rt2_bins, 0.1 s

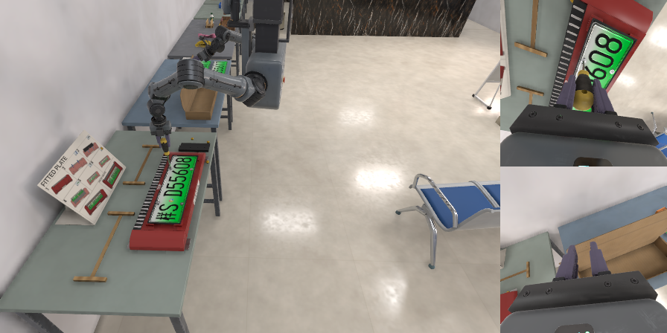R 515 -342 406, 84 -10 -53, -11 -99 0, 26. L 466 360 240, -1 0 -100, -95 -31 0, 31. Base. Camera -137 1442 1100, 11 -75 -66, -99 -16 1

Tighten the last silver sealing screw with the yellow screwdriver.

0 128 128 128 128 128 128 185 128 129 130 128 128 133 196 128 128 128
